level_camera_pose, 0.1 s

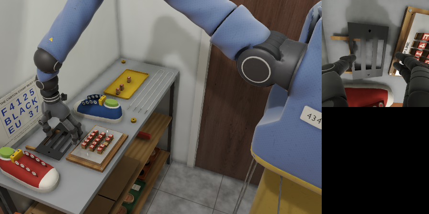R -388 800 853, 2 100 -1, 96 -2 -29, 106, tips 0 -65 177, 15 63 178, -15 63 178. Base. Camera 1670, 1 60 80, 100 -2 0
R403700463502600499596498471106t500500500i500500500m500500500 B500500500

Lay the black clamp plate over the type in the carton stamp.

R403701463502600499596498471106
